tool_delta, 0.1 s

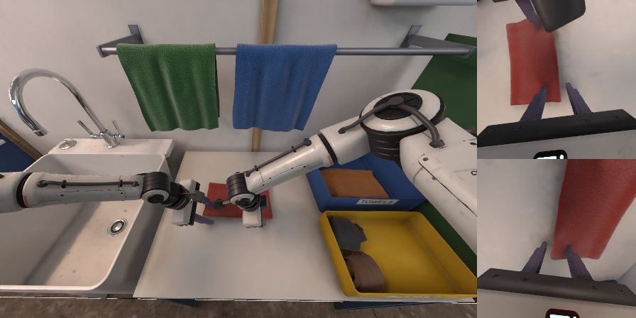R 86 559 268, 32 93 19, 1 -21 98, 50. L -103 558 273, 38 91 18, -2 20 -98, 50. Base. Head 0 45. Camera 1361, 0 71 71, 100 0 0

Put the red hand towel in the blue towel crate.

R500501501500500500495 L500499502500500500495 B500500500 E501500
